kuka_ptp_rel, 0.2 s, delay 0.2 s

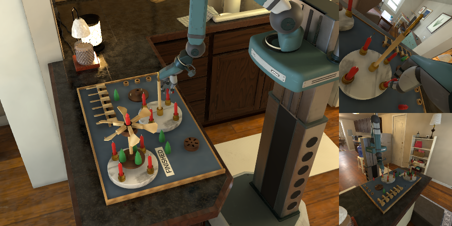R joints 31 45 133 -35 -1, 434 -208 1018, -1 0 -100, 86 -51 -1, 0, tips 15 35 124, 16 56 126, 7 45 63. Torso joints 885. Base. Camera 955 994 2008, -31 -70 -65, -91 41 -1

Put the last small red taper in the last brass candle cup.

PTP_REL {A1 -0.06, A2 0.05, A3 -0.10, A4 0.04, A5 0.05}
GRIP(0.0)
SET_thumb({thumb_x -1.6, thumb_y -5.4, thumb_z 3.7})
SET_index({index_x -0.9, index_y 4.7, index_z 3.8})
